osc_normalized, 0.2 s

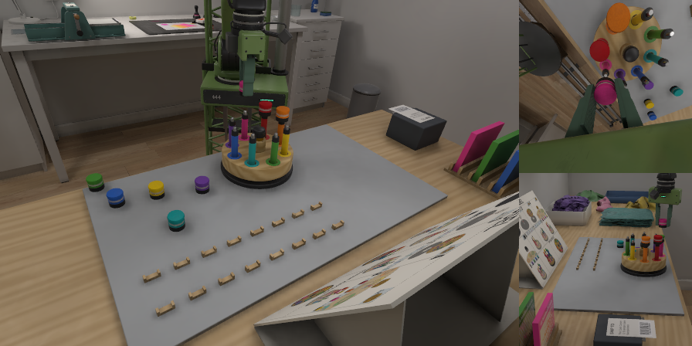R 687 70 182, 0 0 -100, 97 25 0, 30. Base. Camera 1386 93 442, -82 3 -57, -1 100 6

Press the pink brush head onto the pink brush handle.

[0.000, 0.000, 0.000, 0.000, 0.000, 0.000, 0.98, 0.000, 0.000, 0.000]
